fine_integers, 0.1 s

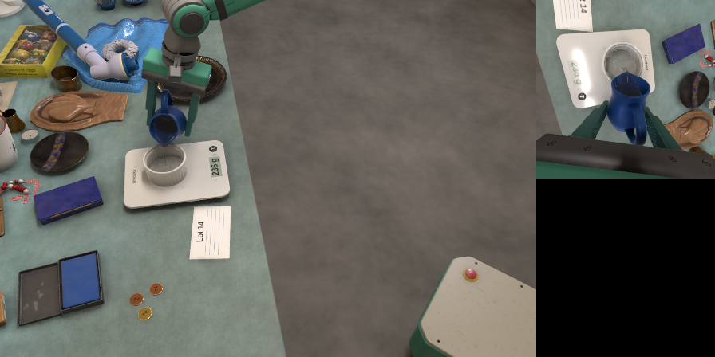R 775 373 833, 18 17 -97, 87 44 24, 74. Camera 145 898 1547, 38 -54 -75, -82 -58 1
77499,37345,83302,15891,26075,3653,7415

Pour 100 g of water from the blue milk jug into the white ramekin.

77515,37341,83486,15741,25910,3468,6377
